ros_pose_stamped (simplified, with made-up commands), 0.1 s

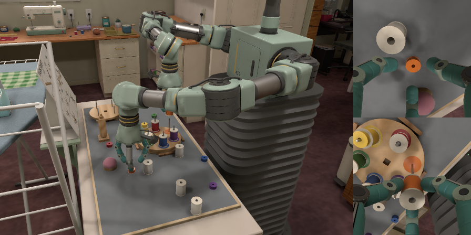R 403 -29 143, 0 0 -100, -99 -10 0, 26, tips 0 -21 146, 19 10 146, -18 10 145. L 590 144 54, 0 0 -100, 31 95 0, 43, tips 0 30 147, 25 -15 147, -26 -15 147. Base. Camera 723 910 638, -31 -82 -48, -94 34 2
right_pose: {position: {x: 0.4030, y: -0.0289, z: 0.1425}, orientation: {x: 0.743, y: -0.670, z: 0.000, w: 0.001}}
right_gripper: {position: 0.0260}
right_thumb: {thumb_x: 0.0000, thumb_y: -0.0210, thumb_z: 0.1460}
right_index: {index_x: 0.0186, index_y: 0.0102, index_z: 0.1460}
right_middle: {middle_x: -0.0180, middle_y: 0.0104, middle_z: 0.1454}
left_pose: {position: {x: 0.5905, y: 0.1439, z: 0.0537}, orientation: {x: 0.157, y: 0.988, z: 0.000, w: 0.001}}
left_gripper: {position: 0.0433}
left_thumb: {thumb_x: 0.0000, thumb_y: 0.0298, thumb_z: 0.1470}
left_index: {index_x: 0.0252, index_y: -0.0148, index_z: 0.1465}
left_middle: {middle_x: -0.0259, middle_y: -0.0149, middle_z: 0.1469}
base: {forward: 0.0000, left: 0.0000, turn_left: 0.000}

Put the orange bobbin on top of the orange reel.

right_pose: {position: {x: 0.4025, y: -0.0278, z: 0.1384}, orientation: {x: 0.742, y: -0.670, z: -0.001, w: 0.000}}
right_gripper: {position: 0.0104}
right_thumb: {thumb_x: 0.0000, thumb_y: -0.0160, thumb_z: 0.1442}
right_index: {index_x: 0.0115, index_y: 0.0059, index_z: 0.1431}
right_middle: {middle_x: -0.0127, middle_y: 0.0076, middle_z: 0.1431}
left_pose: {position: {x: 0.5932, y: 0.1463, z: 0.0451}, orientation: {x: 0.157, y: 0.988, z: 0.000, w: 0.000}}
left_gripper: {position: 0.0431}
left_index: {index_x: 0.0255, index_y: -0.0142, index_z: 0.1468}
left_middle: {middle_x: -0.0259, middle_y: -0.0148, middle_z: 0.1469}
base: {forward: -0.0001, left: 0.0000, turn_left: 0.000}
